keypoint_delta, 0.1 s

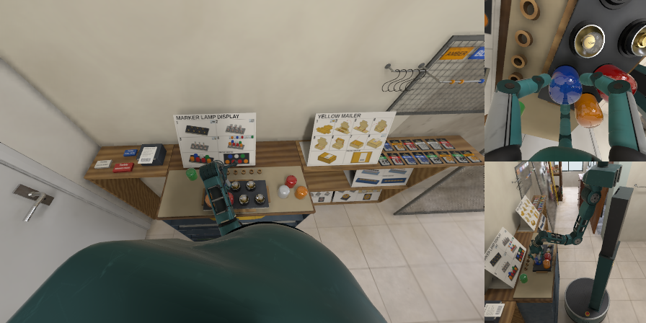R -112 725 366, 0 100 0, -3 0 -100, 54, tips 0 -35 151, 31 18 152, -31 18 152. Base. Head 25 55. Camera 801, 0 82 57, 100 0 0

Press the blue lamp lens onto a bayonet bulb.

R501500501500500505499501494t500497500i502501500m497502500 B500500500 E500500
